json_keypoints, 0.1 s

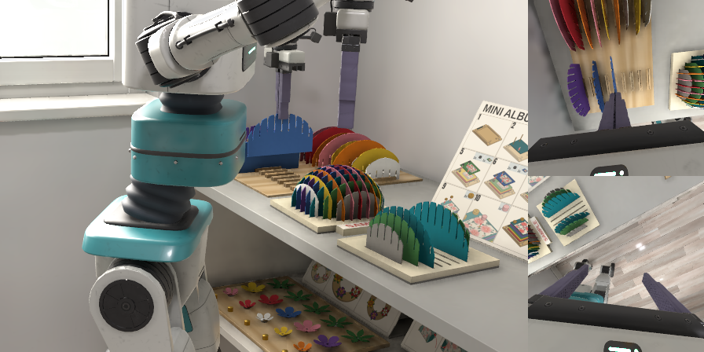R 329 -200 325, 0 0 -100, 0 -100 0, 128. L 164 602 171, 1 1 -100, 58 -82 0, 1. Base. Camera 334 -1607 573, -9 96 -25, 99 11 4
{"right": {"points": [329.1, -199.9, 445.5, 329.1, -125.9, 325.5, 329.1, -273.9, 325.5]}, "left": {"points": [162.1, 601.5, 290.8, 169.6, 593.4, 170.8, 157.4, 610.8, 170.8]}, "base": [0.0, 0.0, 0.000]}

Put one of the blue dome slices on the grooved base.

{"right": {"points": [329.2, -199.8, 445.5, 329.2, -125.8, 325.6, 329.2, -273.8, 325.5]}, "left": {"points": [162.1, 601.6, 343.6, 169.1, 593.8, 223.6, 157.5, 610.3, 223.5]}}
